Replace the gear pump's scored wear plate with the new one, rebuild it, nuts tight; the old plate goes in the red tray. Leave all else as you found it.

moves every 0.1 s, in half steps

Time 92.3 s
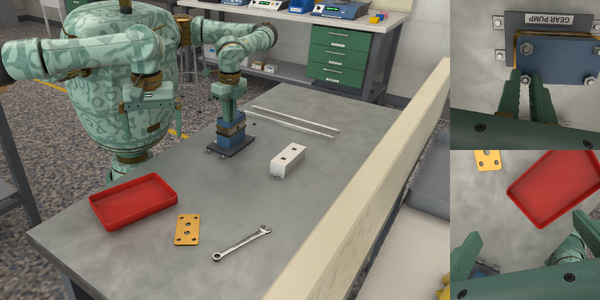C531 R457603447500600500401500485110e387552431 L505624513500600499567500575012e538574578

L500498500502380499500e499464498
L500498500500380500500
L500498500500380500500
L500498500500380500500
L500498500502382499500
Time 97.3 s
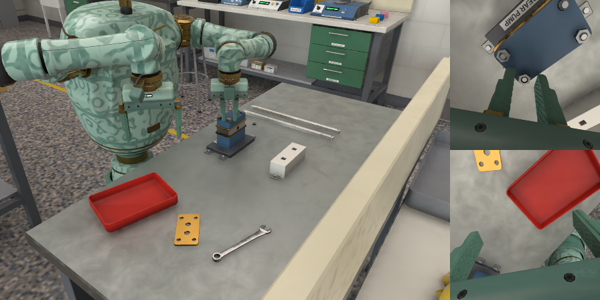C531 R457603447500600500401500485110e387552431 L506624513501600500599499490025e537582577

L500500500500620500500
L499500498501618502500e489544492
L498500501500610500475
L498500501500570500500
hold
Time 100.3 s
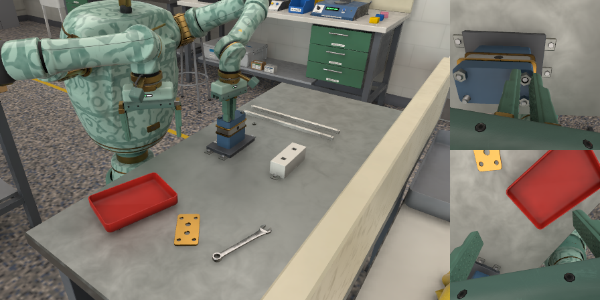C531 R457603447500600500401500485110e387552431 L505623513500600500433500425012e530543576

L502498499499380498500
L502498499499380498500
L502498499500380500500
L500498500500380500500
L503498501501390497500
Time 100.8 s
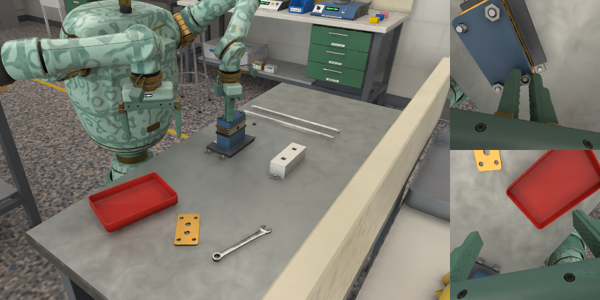C531 R457603447500600500401500485110e387552431 L505623513500600499538499408012e522531572

L503498501501432497500
L503498501499474498500
hold
hold
L502498499502504499513
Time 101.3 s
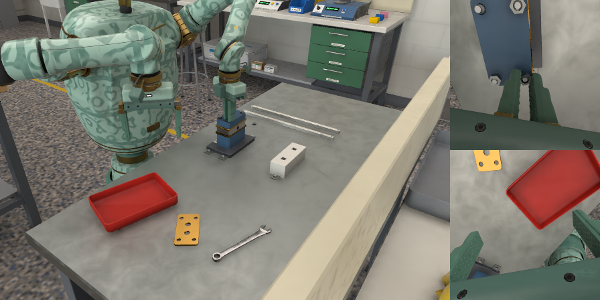C531 R457603447500600500401500485110e387552431 L505623513500600499557499418012e519527571

L503498501502514499500
L500498500499556498500
L498500501500598500500
L499500503500616500500
L500500500500618500500
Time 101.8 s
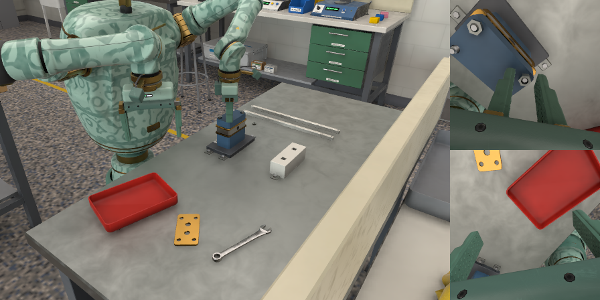C531 R457603447500600500401500485110e387552431 L506623513501600499488499401025e525534574

L498500501500620500500
L498500501500620500500
L498500501500620500500
L500500500500618500500
L500500500500618500500
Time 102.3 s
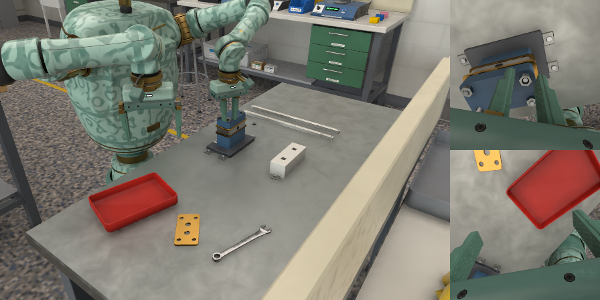C531 R457603447500600500401500485110e387552431 L506623513501600499406500467025e532547577

L498500501501620502500
L498500501500620500500
L500500500500618500500
L498498501500618500500
L498498501500620500500
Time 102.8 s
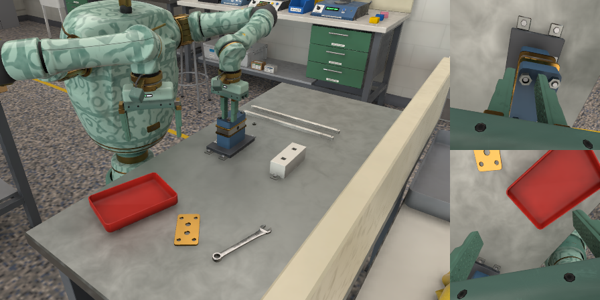C531 R457603447500600500401500485110e387552431 L505623513500600500429500571025e536558578

L501500502500620500500
L501500502500618500500
L498500501500618500500
L498500501500620500500
L498500501500620500500
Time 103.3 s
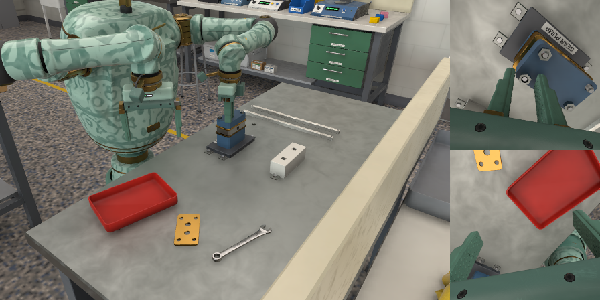C531 R457603447500600500401500485110e387552431 L506623513500600500533500594025e537569578

L500500500500618500500
L500500500500618500500
L500498500498620501500
L498498501498620501500
L498500501500620500500
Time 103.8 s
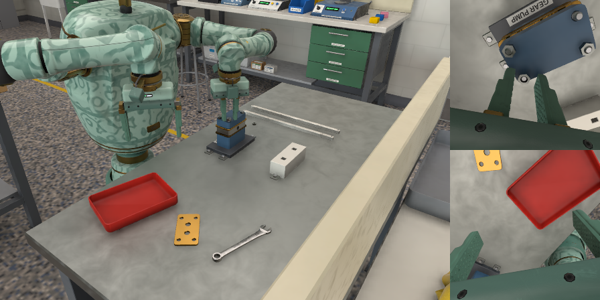C531 R457603447500600500401500485110e387552431 L506623513500600500599500512025e537579577

L498500501500618500500e494546492
L500500500500618500500
L500500500500620500500
L498500501500612500475
L498500501500568500500
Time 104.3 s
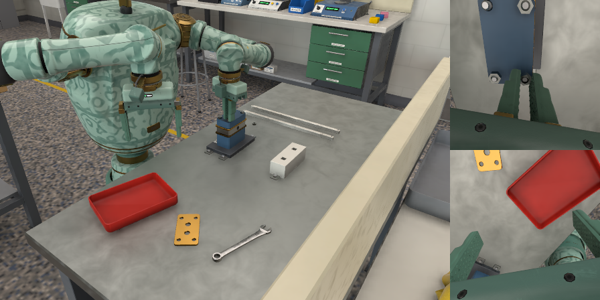C531 R457603447500600500401500485110e387552431 L505623513501600500560499420013e535590576

L502500499499524498500
hold
L500500500500490500500
L500500500500448500500e503488501
L500500500500404500500
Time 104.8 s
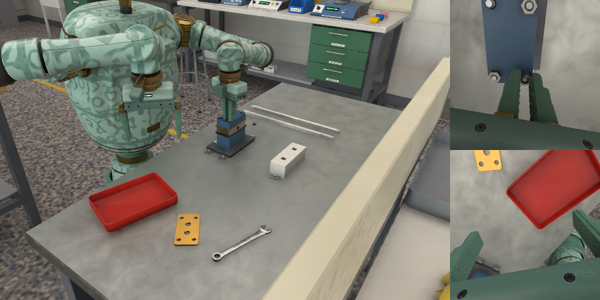C531 R457603447500600500401500485110e387552431 L505623513501600500575499434012e535590575

L500500500500384500500
L500500500500380500500
L502500499502380499500
L502500499502380499500e504460503
L502500499501380497500
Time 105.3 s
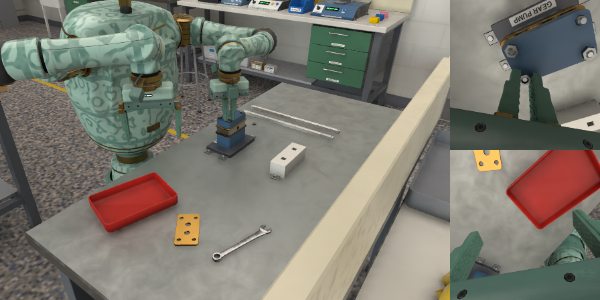C531 R457603447500600500401500485110e387552431 L505623513500600500592500539012e537579577

L502500499499380498500
L502500499499380498500
L502500499501382497500
L502500499502380499500
L502500499500380500500
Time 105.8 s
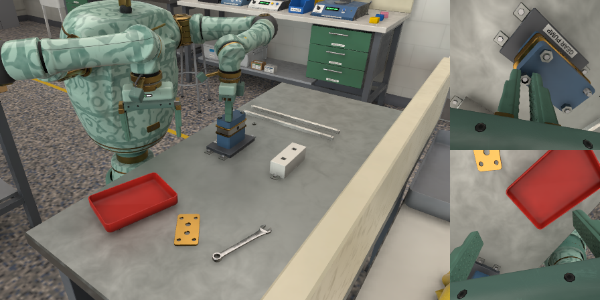C531 R457603447500600500401500485110e387552431 L505623513500600500505500600012e537567578

L500498500499380498500
L500498500501380497500
L500498500502382499500
L500498500500382500500
L500498500500380500500
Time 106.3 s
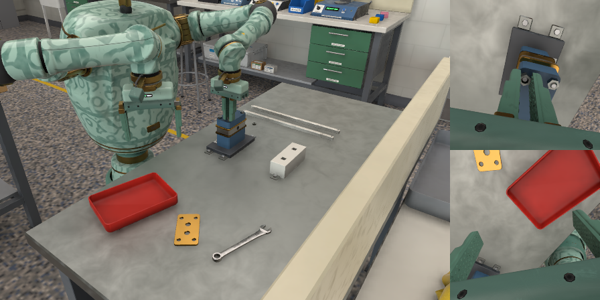C531 R457603447500600500401500485110e387552431 L505623513500600499412500548012e535556578

L500498500500380500500
L500498500500380500500
L501498502500380500500
L501498502502380499500
L501498502502382499500
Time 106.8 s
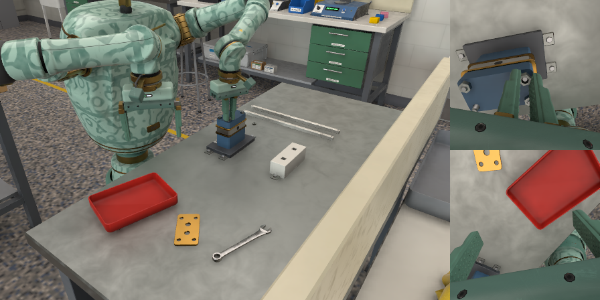C531 R457603447500600500401500485110e387552431 L505623513500600499419500442012e531544576

L500498500499382498500
L500498500499380498500
L500498500500380500500
L501498502502380499500
L501498502502382499500
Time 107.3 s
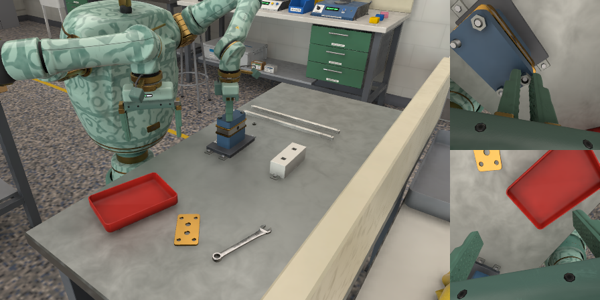C531 R457603447500600500401500485110e387552431 L505623513500600499517499402012e524532573

L501498502500390500500
L500498500499430498500
L502498499501474497500
hold
hold
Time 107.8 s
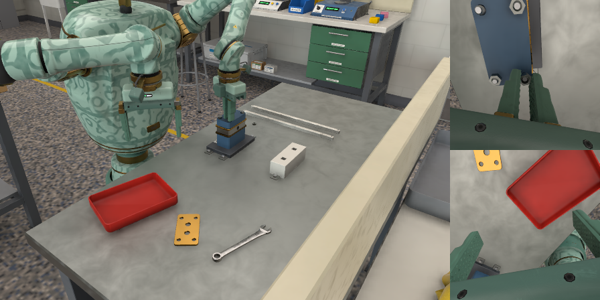C531 R457603447500600500401500485110e387552431 L505623513501600500557499418012e518527570

L500498500500504500513
L500498500500514500500
L501500502500554500500
L501500502500596500500
L498500501500616500500
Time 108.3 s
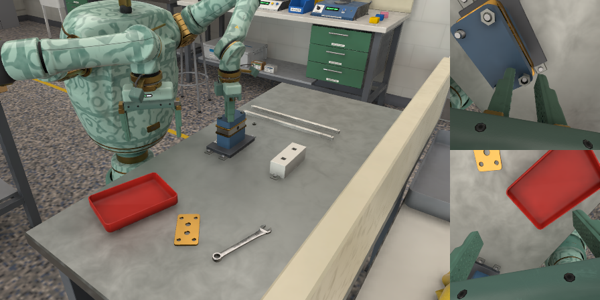C531 R457603447500600500401500485110e387552431 L506623513501600500510499401025e522531572

L498500501500618500500
L498500501500618500500
L498500501501620502500
L500500500501620502500
L500500500500618500500
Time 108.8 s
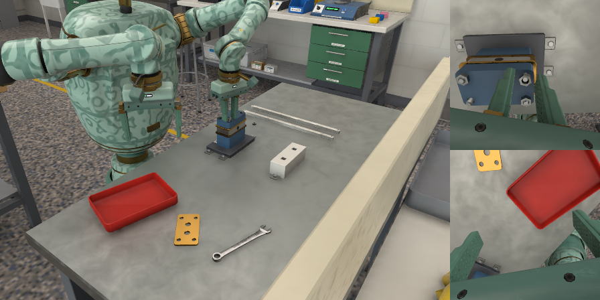C531 R457603447500600500401500485110e387552431 L506623513500600499415500447025e531544576

L498500501500618500500
L498500501500620500500
L500500500500620500500
L501500502500620500500
L498500501500618500500
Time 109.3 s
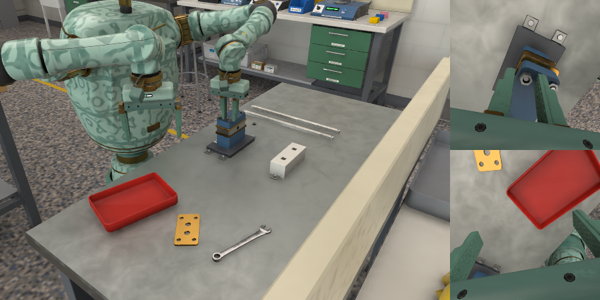C531 R457603447500600500401500485110e387552431 L506623513500600499415501553025e535556578

L498498501500618500500
L498498501500618500500
L500500500500620500500
L500500500500620500500
L500500500500618500500
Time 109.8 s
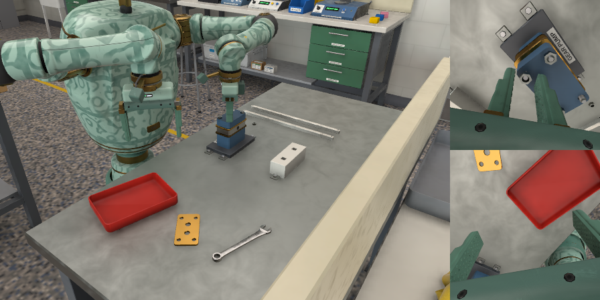C531 R457603447500600500401500485110e387552431 L506623513500600500511500599025e537566578

L498500501500618500500
L498500501500620500500
L498500501500620500500
L498500501500620500500
L498498501500620500500
